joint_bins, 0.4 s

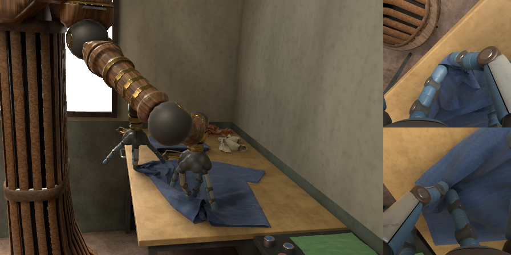R joints 65 70 -120 127 56 -80 42, 459 -230 884, 0 0 -100, 88 47 0, 0, tips 0 -11 182, 115 0 177, 0 8 183, -122 0 175. L joints 71 67 -145 140 33 -80 -3, 278 214 836, 0 0 -100, 0 100 0, 13, tips 0 19 178, 139 0 163, 0 -13 178, -140 0 163. Torso joints 455. Base. Camera 141 -1437 1484, 23 94 -26, 97 -22 7

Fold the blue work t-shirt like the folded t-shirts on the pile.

128 128 128 128 128 128 128 0 128 128 128 128 128 128 128 128 128 128 128 128 128 128 129 129 129 127 128 53 128 130 129 131 128 126 128 123 129 125 128 126 128 128 128 128
